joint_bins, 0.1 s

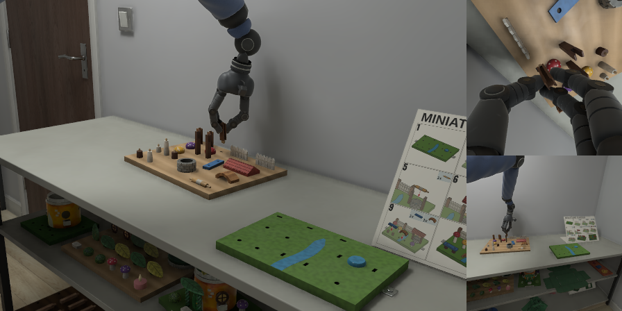R joints -38 127 5 88 -44 44 -12, 707 -678 105, -2 26 -97, -64 74 21, 0, tips 0 -11 176, 15 17 178, -15 3 175. Torso joints 609. Base. Camera -588 -1389 475, 85 44 -30, 47 -88 2

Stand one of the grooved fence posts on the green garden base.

135 125 120 129 126 129 122 0 128 128 128 128 128 128 128 128 128 128 128 128 128
